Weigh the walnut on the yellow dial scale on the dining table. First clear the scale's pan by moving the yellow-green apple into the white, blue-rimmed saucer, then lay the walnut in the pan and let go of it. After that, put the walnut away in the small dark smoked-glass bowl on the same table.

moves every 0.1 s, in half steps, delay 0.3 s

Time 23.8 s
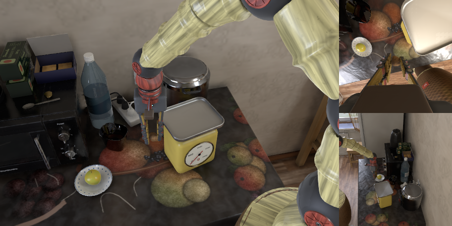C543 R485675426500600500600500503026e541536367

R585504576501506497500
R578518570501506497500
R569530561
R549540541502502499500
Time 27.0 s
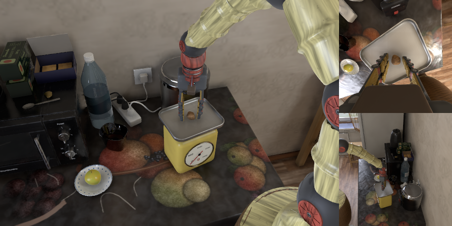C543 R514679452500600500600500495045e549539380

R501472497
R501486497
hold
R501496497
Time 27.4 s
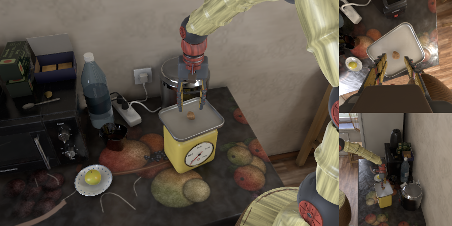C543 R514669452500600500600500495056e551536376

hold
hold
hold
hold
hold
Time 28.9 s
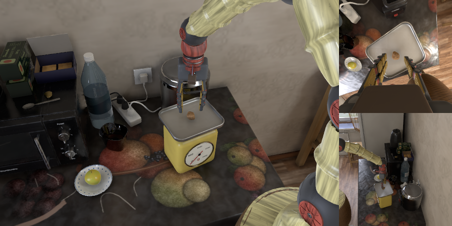C543 R514675452500600499600500495053e550538379

R502514495501500502500
hold
hold
hold
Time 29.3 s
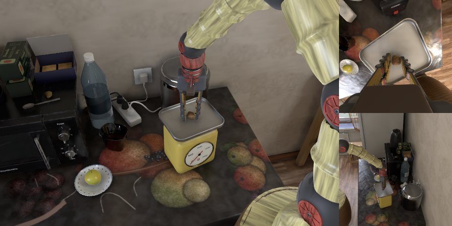C543 R514683452500600500600500495027e548542382

hold
R497476499500500500490
R493456499
R469440505500502500500
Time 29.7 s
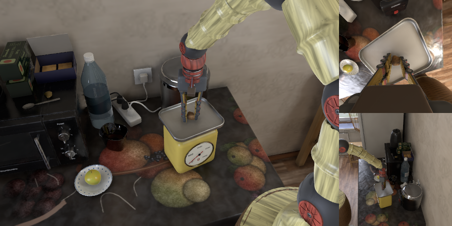C543 R514683452500600500600500495026e548542382

R444444508500504500500
R413458517500508500500
R395478521500508500500
R388494524500510500500
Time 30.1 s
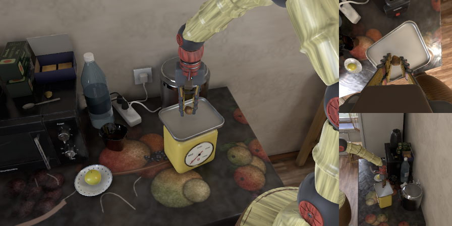C543 R509673453500600500600500494025e547539380

R387500523501510502500
R389506522501510502500
R391512521501510502500
R389518522501512502500
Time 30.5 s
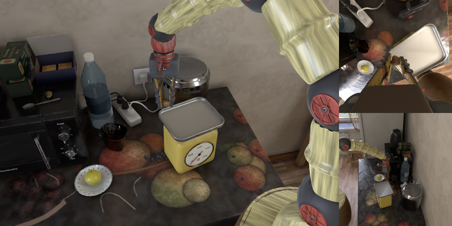C543 R487672458501600500599499487025e536545385

R389526522501512502500
R394534522501512502500
R399544519502512504500
R407558518503510503500
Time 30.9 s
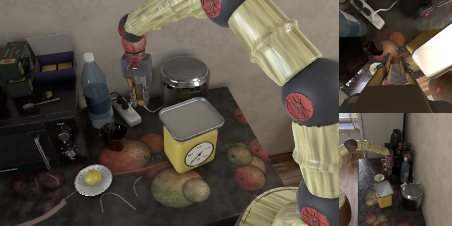C543 R464675463501600499598499479025e523556392

R418570517503510503500
R433586513501510502500
R450596512502510504500
R472596506
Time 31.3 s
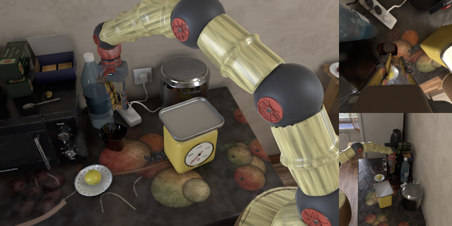C543 R445687467501600500596499472025e510572398

R487584501503504503500
R497560499
R502540499501502502500
R502516499
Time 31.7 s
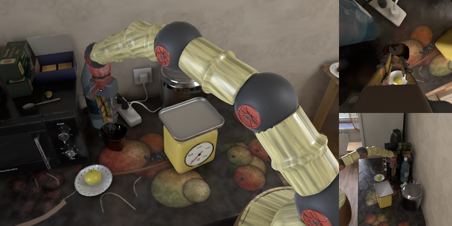C543 R437706469501600500595499468025e503587402

hold
R502496499
hold
hold
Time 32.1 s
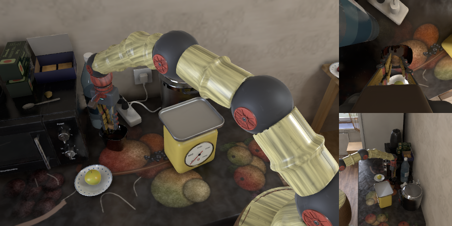C543 R437712469500600500594500467025e502591403

hold
hold
R504496498
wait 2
R503496497
hold
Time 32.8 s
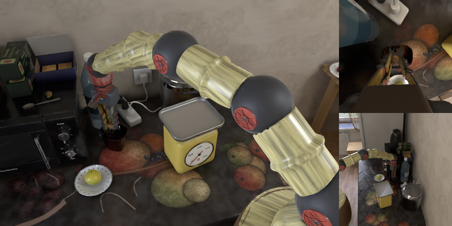C543 R437712470500600500594500467025e502591403

hold
R504510494
R505528491
R506548489
R503558492
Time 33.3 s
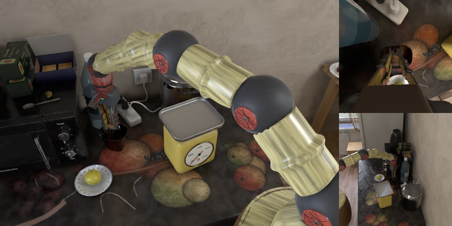C543 R438712469500600500594500467025e502591403

R502564495
R501562497
R502552499
R502540499
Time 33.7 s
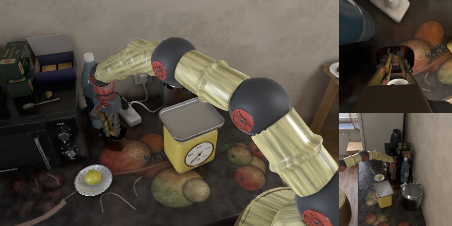C543 R438724468500600500594499467025e501598404

R504528498
R503520497
hold
R501500497
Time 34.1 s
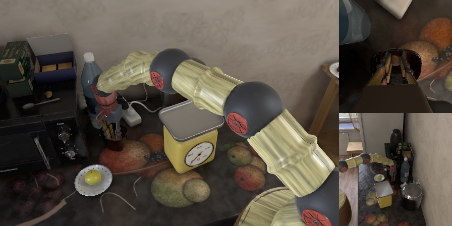C543 R438734468500600500594500467025e500605405

hold
hold
R501496497500500500510
hold
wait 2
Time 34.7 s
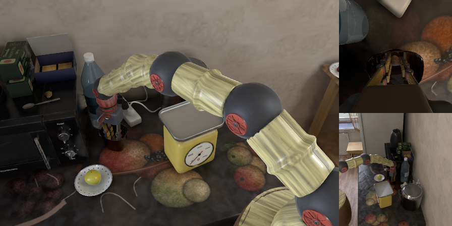C543 R438735468500600500594500467025e500606405

hold
hold
R502486499
R501470497
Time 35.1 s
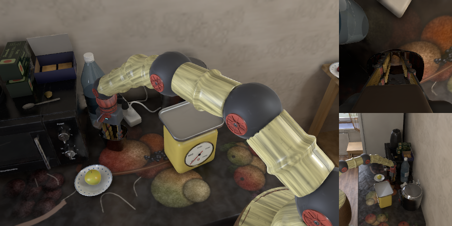C543 R438735468500600500594500467036e499606405

R501446497
R503424497
R502406499
R502400499
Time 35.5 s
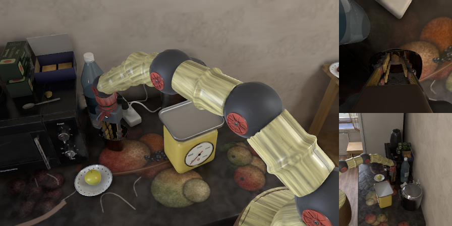C543 R438731468500600500594500467036e500602405

R501400497499500498515
R501402497
R501402497500500500535
R503400497
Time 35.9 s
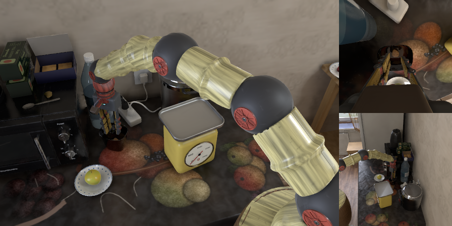C543 R438712468500600500594500467036e503589402

R503404497500500500540
R501414497499500498540
R501434497499500498540
R502452499499500498536
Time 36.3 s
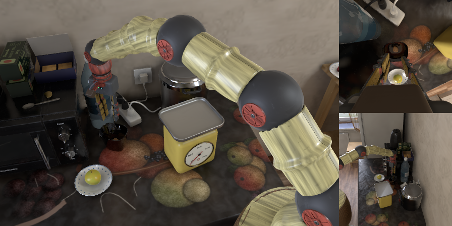C543 R438693468499600501594501467046e506578399

R502470499
hold
hold
hold
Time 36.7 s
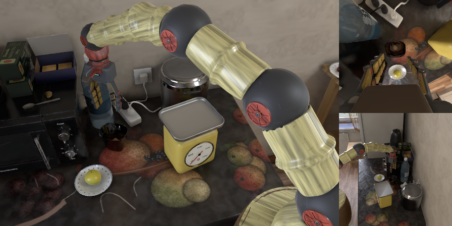C543 R438683468500600500594500467081e507573397

hold
R503496497
hold
hold
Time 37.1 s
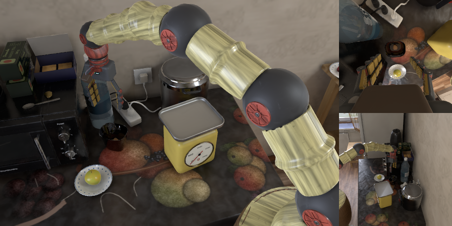C543 R438683468501600500594500467090e507573398

hold
hold
hold
hold
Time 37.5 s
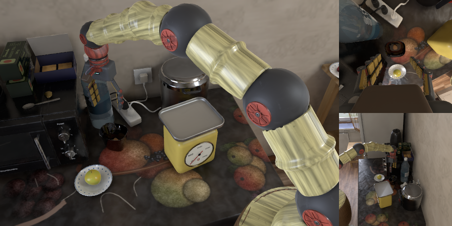C543 R438683468500600500594500467090e507573397

hold
hold
hold
hold
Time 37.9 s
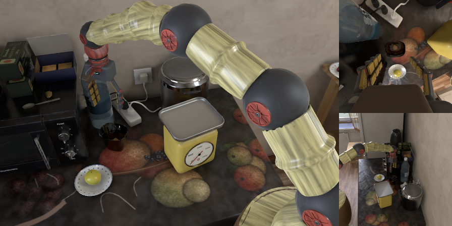C543 R438683468500600500594500467090e507573397

done
